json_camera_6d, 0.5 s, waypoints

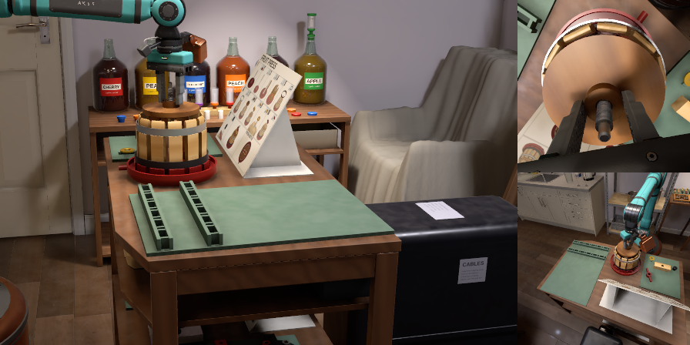R -225 -189 1900, -1 95 30, -89 -15 43, 43. Camera 594, 1 -95 -30
{"arm": {"position": [-0.225, -0.189, 1.900], "rotation": [-0.456, 0.260, -0.851, -0.890, -0.149, 0.431], "gripper": 0.043}}

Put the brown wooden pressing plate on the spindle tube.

{"arm": {"position": [-0.225, -0.159, 1.909], "rotation": [-0.456, 0.260, -0.851, -0.890, -0.146, 0.432], "gripper": 0.033}}
